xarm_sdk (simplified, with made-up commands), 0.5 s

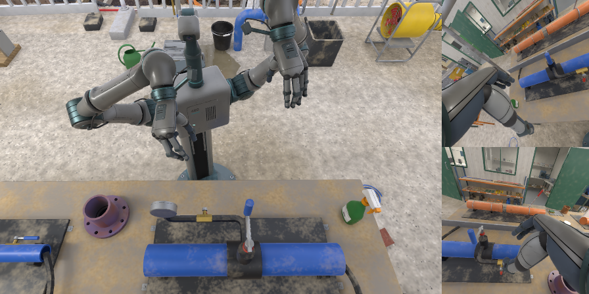R 449 -144 519, 36 35 -87, 76 -64 5, 53, tips 15 13 122, 24 81 123, 6 81 123, -8 32 78, -19 32 71. L 408 146 583, 0 0 -100, -100 0 0, 93, tips 15 10 122, 21 -103 119, 4 -105 123, -13 -106 119, -28 -102 98. Camera 826 -199 1062, -52 21 -83, 37 93 0
right.set_servo_cartesian([449.0, -144.3, 519.4, 176.5, -29.9, 51.6])
right.set_gripper_position(485)
right.move_thumb(15.2, 12.9, 122.2)
right.move_index(23.8, 81.2, 123.4)
right.move_middle(6.0, 80.8, 123.1)
right.move_ring(-8.5, 31.6, 77.9)
right.move_little(-18.6, 32.1, 71.1)
left.set_servo_cartesian([407.6, 146.3, 583.5, -180.0, 0.0, -90.0])
left.set_gripper_position(850)
left.move_thumb(15.0, 9.8, 122.0)
left.move_index(21.3, -103.4, 119.0)
left.move_middle(4.0, -104.9, 122.9)
left.move_ring(-12.6, -105.6, 119.4)
left.move_little(-28.3, -101.5, 98.4)

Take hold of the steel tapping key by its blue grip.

right.set_servo_cartesian([523.8, -106.3, 433.2, 177.3, -47.7, 48.7])
right.set_gripper_position(448)
right.move_thumb(15.2, 15.5, 121.8)
right.move_middle(6.0, 78.9, 123.1)
right.move_ring(-8.8, 31.6, 77.6)
right.move_little(-17.7, 32.2, 71.1)
left.set_servo_cartesian([406.9, 146.4, 583.6, -180.0, 0.0, -90.0])
